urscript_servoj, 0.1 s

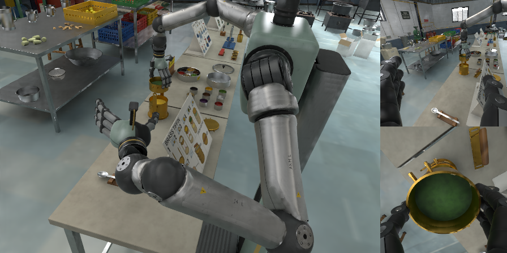R joints 98 47 -122 77 -67 12 -32, 581 -397 224, -2 0 -100, -89 46 2, 105, tips 0 -62 146, 23 56 147, 0 61 147, -23 56 147. L joints -31 47 55 123 -63 45 133, 404 330 499, 49 -87 -7, -86 -47 -19, 126, tips 0 76 145, 23 -74 147, 0 -74 147, -23 -74 147. Torso joints 884. Base. Camera 133 847 888, 15 -79 -59, -96 -25 9
servoj([1.7176, 0.8137, -2.1295, 1.3384, -1.1629, 0.2109, -0.5567]) # right
rq_move(44) # right
set_thumb([0.000, -0.062, 0.146]) # right
set_index([0.023, 0.056, 0.147]) # right
set_middle([0.000, 0.061, 0.147]) # right
set_ring([-0.023, 0.056, 0.147]) # right
servoj([-0.5372, 0.8261, 0.9560, 2.1390, -1.0913, 0.7792, 2.3193]) # left
rq_move(0) # left
set_thumb([0.000, 0.076, 0.145]) # left
set_index([0.023, -0.074, 0.147]) # left
set_middle([0.000, -0.074, 0.147]) # left
set_ring([-0.023, -0.074, 0.147]) # left
set_torso([0.884])
set_base([0.000, 0.000, 0.0000])

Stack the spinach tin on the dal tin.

servoj([1.6674, 0.8014, -2.1298, 1.3114, -1.1215, 0.1969, -0.5609]) # right
rq_move(73) # right
set_thumb([0.000, -0.031, 0.146]) # right
set_index([0.023, 0.041, 0.148]) # right
set_middle([0.000, 0.040, 0.148]) # right
set_ring([-0.023, 0.041, 0.148]) # right
servoj([-0.5380, 0.8255, 0.9571, 2.1391, -1.0919, 0.7802, 2.3185]) # left
set_base([0.000, 0.000, -0.0004])
